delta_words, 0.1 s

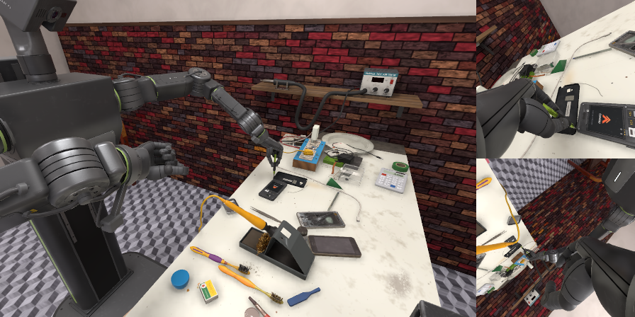R -103 241 406, 88 24 40, -46 29 84, 16, tips 14 20 91, 14 59 92, 5 37 62, -8 34 56, -18 33 50. L 148 476 828, 6 99 -12, -99 4 -13, 0, tips 16 -29 104, 14 -46 106, 5 -38 53, -8 -34 48, -17 -32 45. Camera 558, 0 48 88, 100 0 0

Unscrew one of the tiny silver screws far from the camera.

R right 1 near 1 close 1t500499500i501500500m500499500r500500500l501500500 L right 3 up 2 tipnear 1 cw 26 tipright 1t500480492i504521490r500500500l500499500
